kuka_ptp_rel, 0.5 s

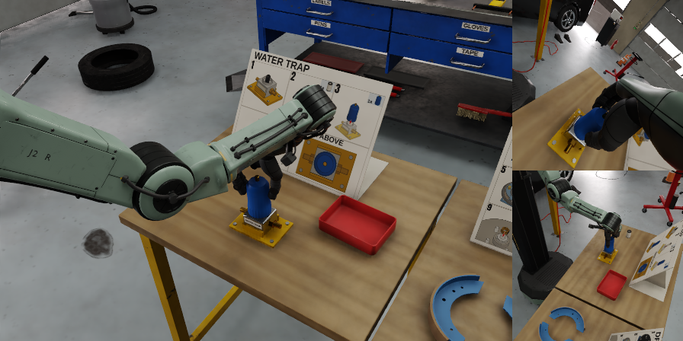R joints 8 37 57 35 -108 -108, 636 32 122, 0 1 -100, -30 95 1, 49, tips 19 21 149, 31 89 150, 8 90 150, -14 52 67. Torso joints 805. Camera 76 -555 824, 54 57 -62, 68 -73 -7

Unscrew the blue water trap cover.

PTP_REL {A1 0.05, A2 -0.09, A3 0.15, A4 0.05, A5 0.19, A6 0.72}
GRIP(59.0)
SET_thumb({thumb_x 0.9, thumb_y -6.6, thumb_z 0.2})
SET_index({index_x -0.2, index_y 5.7, index_z -0.1})
SET_middle({middle_x 0.0, middle_y 5.7, middle_z 0.1})
SET_ring({ring_x 1.0, ring_y -3.2, ring_z 7.8})
